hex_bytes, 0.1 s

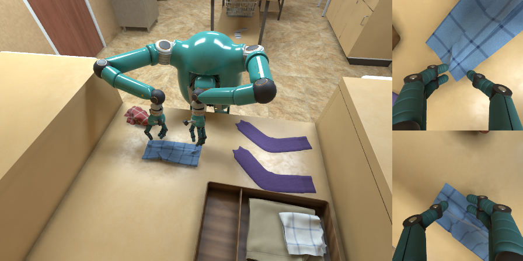R -253 837 668, -19 95 -23, 81 29 50, 34, tips 0 -26 145, 12 25 146, -12 25 147. L -38 835 627, -9 89 -45, -55 33 77, 34, tips 0 26 146, 12 -25 147, -12 -25 147. Base. Camera 878, -4 77 64, 100 5 0

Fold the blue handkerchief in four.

81B8117BF7B7820842BB68008008008008008008008008007ED8097C07BC7B87EABAA800800800800800800800800800800800800
